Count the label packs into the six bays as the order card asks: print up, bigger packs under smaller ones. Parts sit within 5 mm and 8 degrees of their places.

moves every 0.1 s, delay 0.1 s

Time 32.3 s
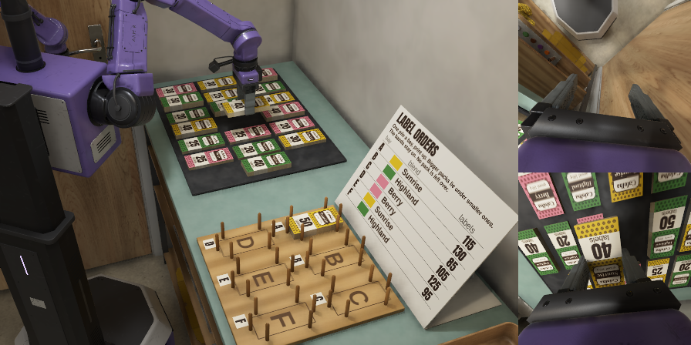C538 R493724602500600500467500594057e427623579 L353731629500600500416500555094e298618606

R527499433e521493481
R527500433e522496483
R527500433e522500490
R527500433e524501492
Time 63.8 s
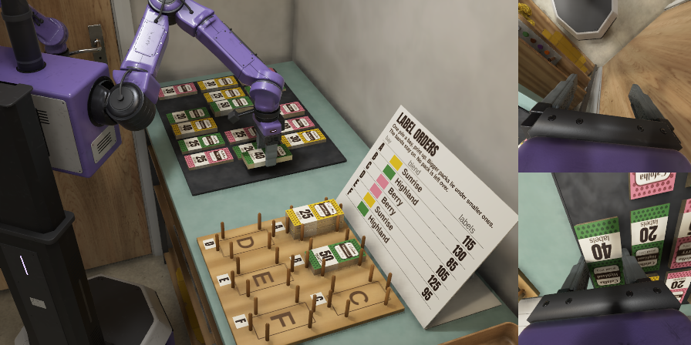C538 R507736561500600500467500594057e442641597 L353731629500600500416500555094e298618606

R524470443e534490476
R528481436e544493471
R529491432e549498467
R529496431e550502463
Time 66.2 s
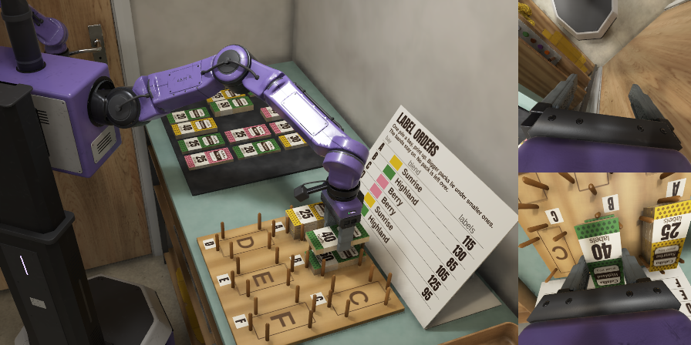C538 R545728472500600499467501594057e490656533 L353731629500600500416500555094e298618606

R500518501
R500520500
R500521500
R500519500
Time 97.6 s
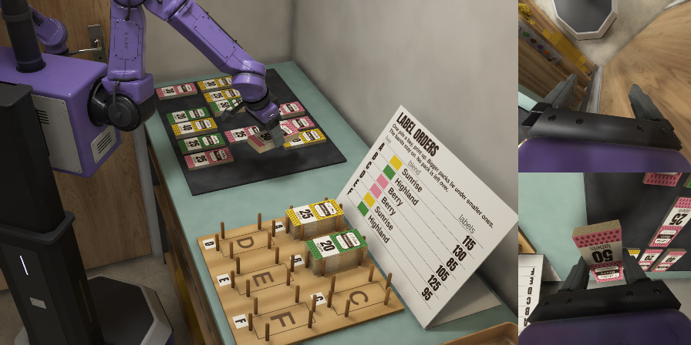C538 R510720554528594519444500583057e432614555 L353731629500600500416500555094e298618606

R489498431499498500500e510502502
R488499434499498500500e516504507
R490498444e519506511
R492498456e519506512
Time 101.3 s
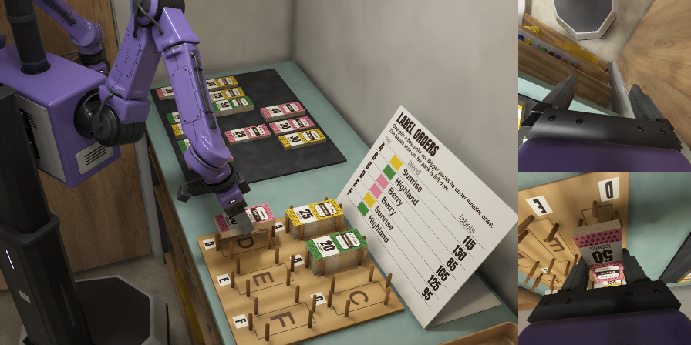C538 R494727485532594512466500594057e449619535 L378731627500600500436500577094e319618622

R500503500e504502501
R501508501e509504501
R501517501e518508500
R501525501e525512498
R500531500e530515495
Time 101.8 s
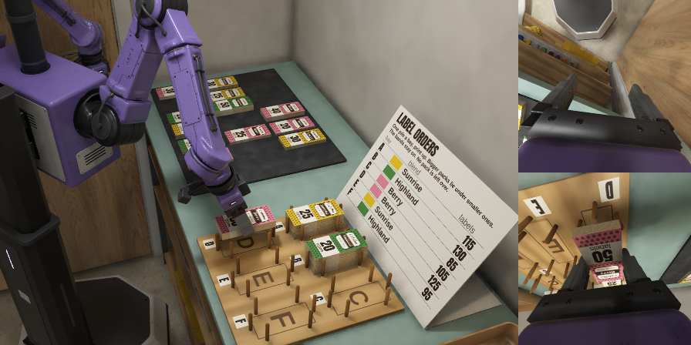C538 R494729485532594512466500594057e451620536 L378731627500600500436500577094e319618622

R500533500e527514490
R499528500e521511487
R499521500
R499512500
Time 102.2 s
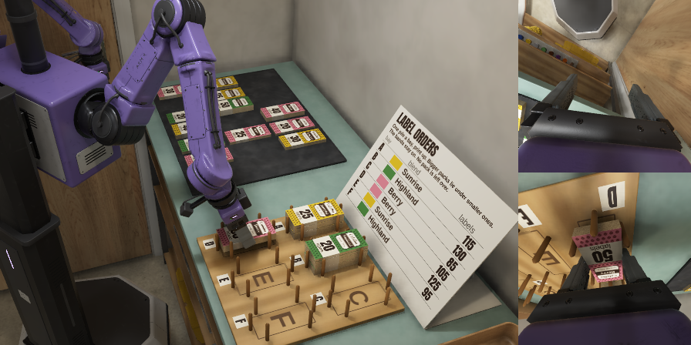C538 R494740485532594512466500594057e461625532 L379731627500600500436500577094e319618622

R500507500500501500512
hold
hold
hold
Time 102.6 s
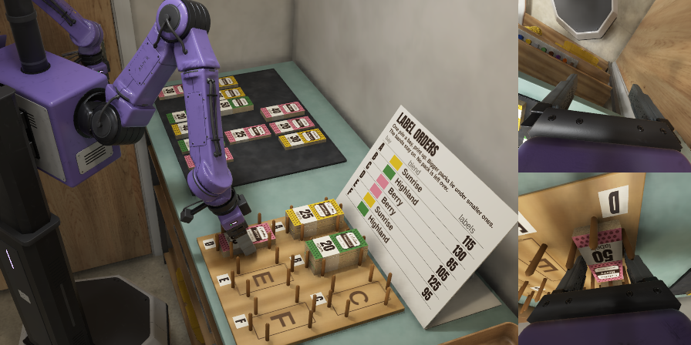C538 R494743485532594512467500594069e462626530 L378731627500600500436500577094e319618622

hold
Re495496494
Re491493487
Re486490483
R499492500
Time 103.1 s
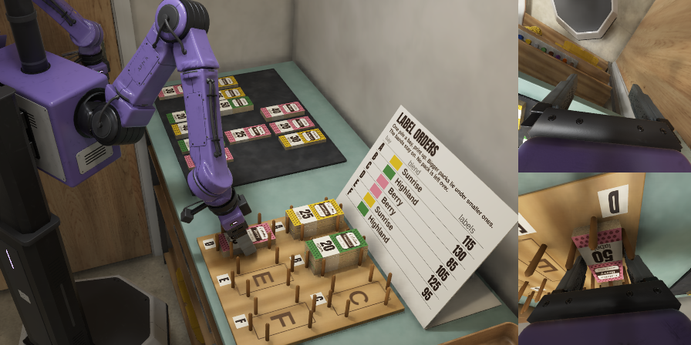C538 R494743485532594512467500594069e460624528 L378731627500600500436500577094e319618622

R500482500
R502467505
R505455513
R511453529
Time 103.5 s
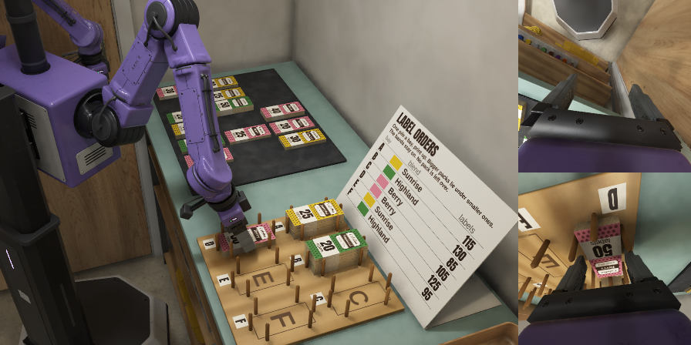C538 R494738485532594512467500594069e456622529 L378731627500600500436500577094e319618622

R517459546e465498556
R522472560499499501500e468505557
R524484568499499502500e472510554
R525493572e474513547
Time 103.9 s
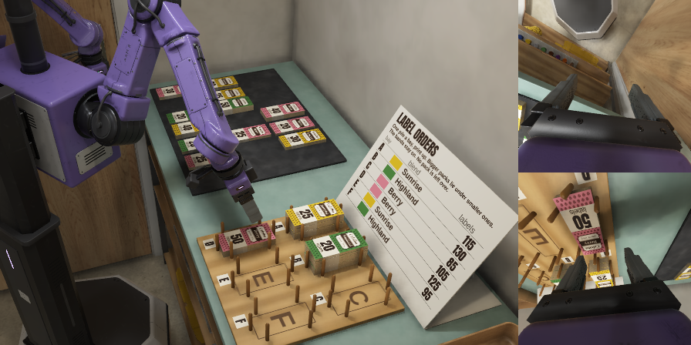C538 R498724497532594511467500594069e445621546 L378731627500600500436500577094e319618622

R523498574500500503500e476515541
R522500574e478516537
R520501575500500503500
R519502575500500503500e481511522
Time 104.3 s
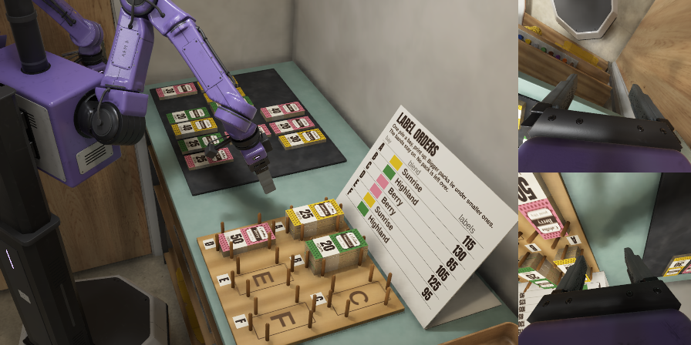C538 R507723522529595509467501594069e435627564 L378731627500600500436500577094e319618622

R518502576500499503500e484503510
R516502576500499503500e489497500
R515501577500499503500e494495496
R513501577500500503500e500496495
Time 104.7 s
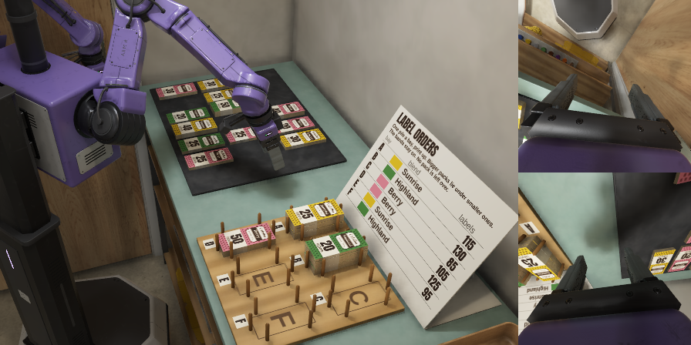C538 R512723543526596508467501594069e431628567 L378731627500600500436500577094e319618622

R512501578500500503500e505498496
R511501578e509500497
R509501578500500502500e513502499
R507501578500500502500e517505501
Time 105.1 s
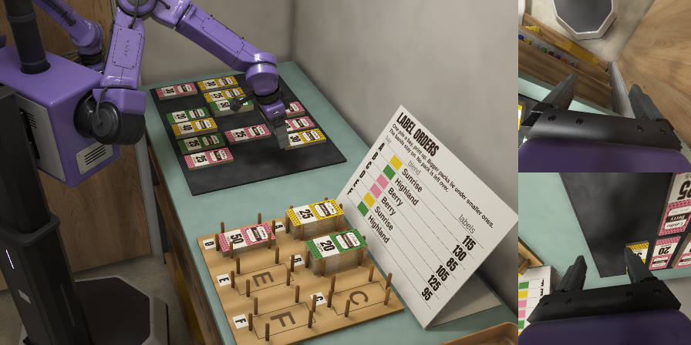C538 R517724571522597507467501594069e432628566 L378731627500600500436500577094e319618622

R506501578500499503500e519509506
R504501578e519514510
R503501578500500502500
R501503578500500502500
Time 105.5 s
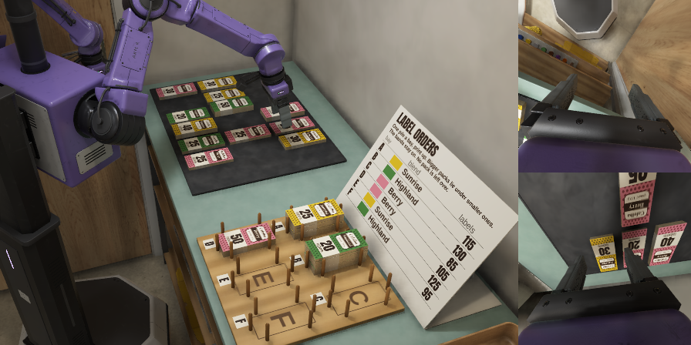C538 R518724592520598506467501594069e437630568 L378731627500600500436500577094e319618622

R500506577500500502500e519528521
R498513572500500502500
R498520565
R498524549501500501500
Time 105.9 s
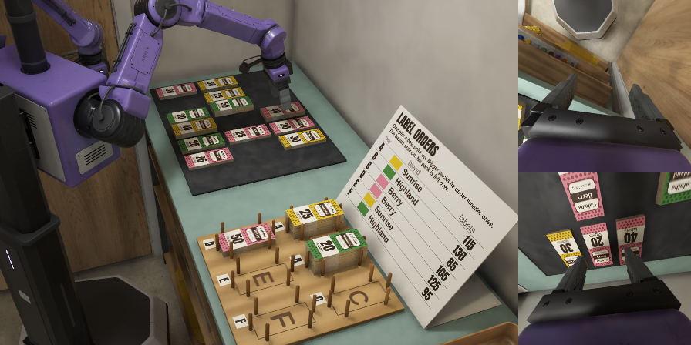C538 R519726617518598505467501594069e442639575 L378731627500600500436500577094e319618622

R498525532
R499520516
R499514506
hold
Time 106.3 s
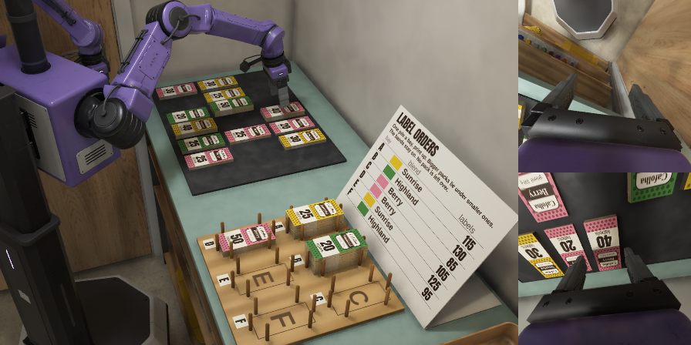C538 R518734630517598505467500594069e446648580 L378731627500600500436500577094e319618622

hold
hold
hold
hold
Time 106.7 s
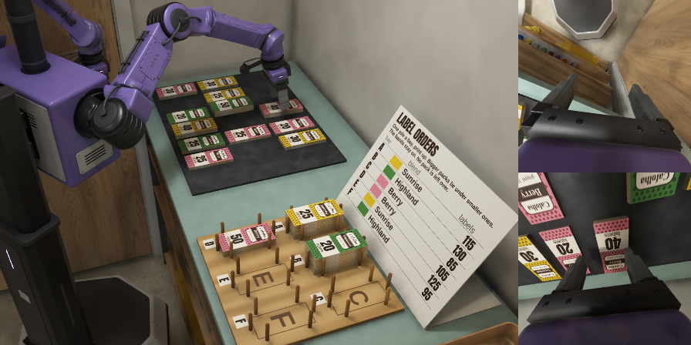C538 R518735630517598506467500594069e447649580 L378731627500600500436500577094e319618622

hold
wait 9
R499501507
R498503515500501500500
R496506521
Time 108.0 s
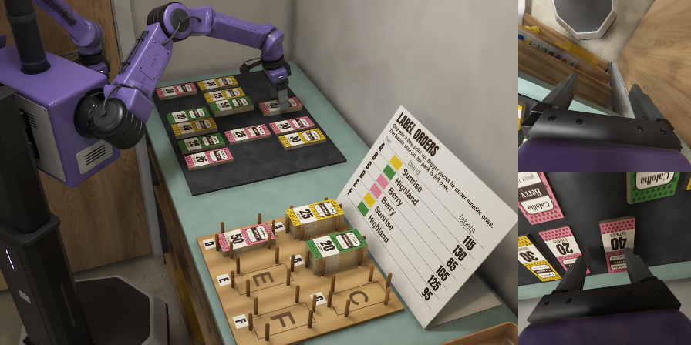C538 R518735631517598506467500594069e447650581 L378731627500600500436500577094e319618622

R496509522500502500500
R497515516
R499519509
R500520503
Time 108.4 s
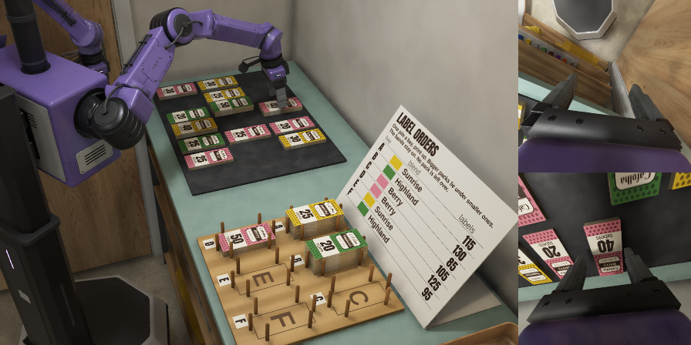C538 R517738637517598505469500595069e448655583 L378731627500600500436500577094e319618622

R500518501
R500512500
R500508500
hold
